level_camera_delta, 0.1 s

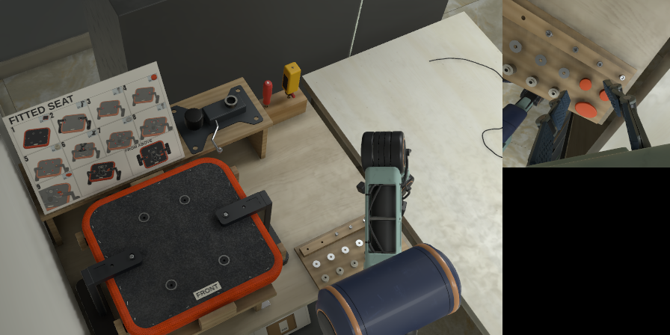R 428 1799 937, 0 100 -1, 29 1 96, 66. Base. Camera 1865, 3 84 54, 100 -3 0

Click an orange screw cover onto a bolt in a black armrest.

R498517499500500499472 B500500500
